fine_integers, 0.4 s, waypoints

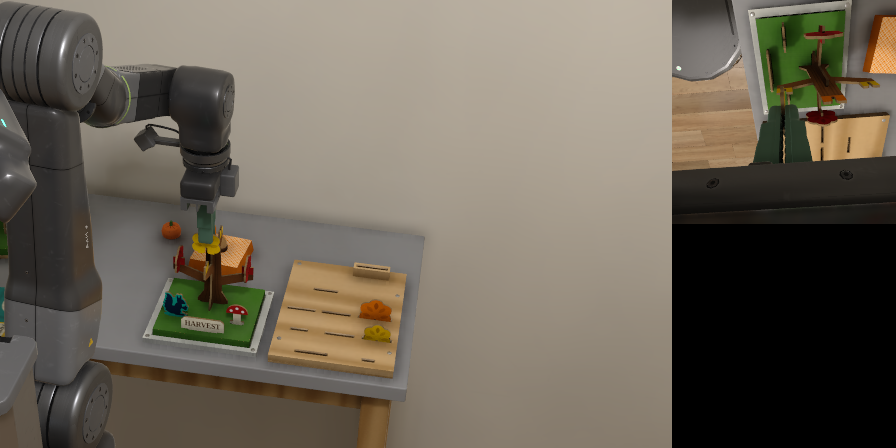R 424 -112 173, 0 0 -100, 100 -1 0, 2. Base. Camera -857 -395 1102, 82 6 -57, 12 -99 6
42381,-11178,17258,22337,22019,-22,202,0,0,0

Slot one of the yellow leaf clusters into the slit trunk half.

42420,-11024,15842,22367,22022,22,2,3,10,1
